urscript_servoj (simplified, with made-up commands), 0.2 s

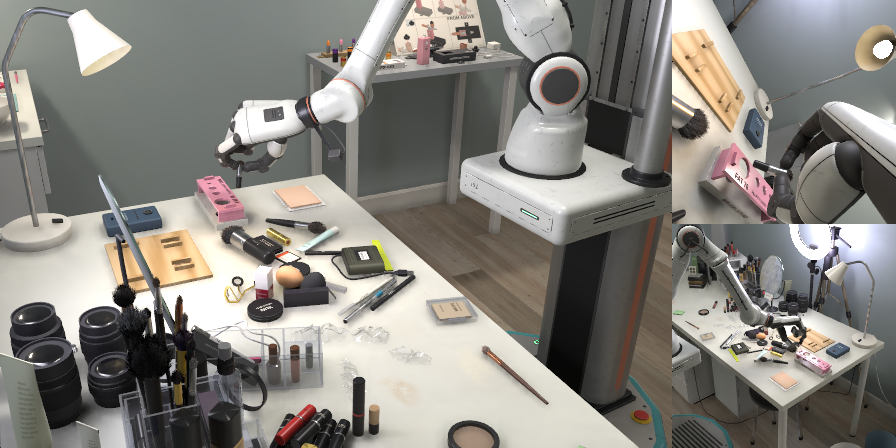R joints 33 24 130 17 -45 -27, 573 -370 860, 19 -59 -79, 94 -13 33, 1, tips 25 49 155, 26 80 157, 9 63 92, -14 60 82, -31 59 74. Torso joints 488. Base. Camera 1092 983 1423, -44 -78 -44, -87 49 0
servoj([0.5819, 0.4216, 2.2613, 0.3020, -0.7770, -0.4706])
rq_move(253)
set_thumb([0.025, 0.049, 0.155])
set_index([0.026, 0.080, 0.157])
set_middle([0.009, 0.063, 0.092])
set_ring([-0.014, 0.060, 0.082])
set_little([-0.031, 0.059, 0.074])
set_torso([0.488])
set_base([0.000, 0.000, 0.0000])

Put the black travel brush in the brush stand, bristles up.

servoj([0.6527, 0.4816, 2.2254, 0.1237, -0.8961, -0.5052])
rq_move(255)
set_thumb([0.025, 0.055, 0.153])
set_index([0.027, 0.076, 0.155])
set_ring([-0.014, 0.060, 0.083])
set_little([-0.030, 0.059, 0.075])
